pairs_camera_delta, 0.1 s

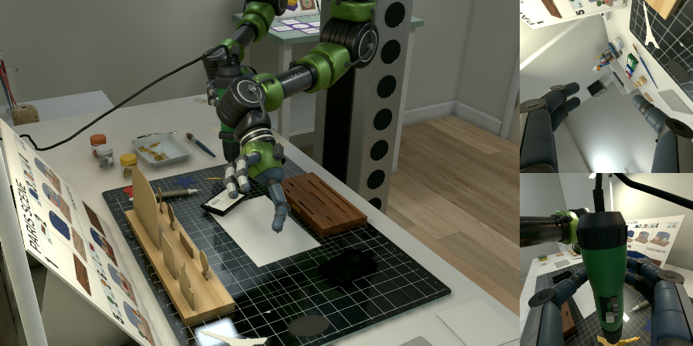R -64 -162 1214, -13 47 -87, -99 -6 12, 41, tips 0 -30 145, 12 30 146, -12 28 145. L -2 51 878, -5 60 -80, 64 64 43, 75, tips 0 47 146, 12 -46 147, -12 -45 147. Base. Camera 634, 0 -88 -47

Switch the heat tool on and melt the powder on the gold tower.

R: position x=+2 y=-1 z=-1 rotation rx=+0.0 ry=-0.1 rz=+0.1 grip=-14 thumb thumb_x=+0 thumb_y=+28 thumb_z=-9 index index_x=+0 index_y=-24 index_z=-7 middle middle_x=+0 middle_y=-25 middle_z=-9 | L: position x=+0 y=+0 z=+0 grip=+1 index index_x=+0 index_y=+0 index_z=+0 middle middle_x=+0 middle_y=+0 middle_z=+0 | base forward=+0 left=+0 turn_left=+0.0
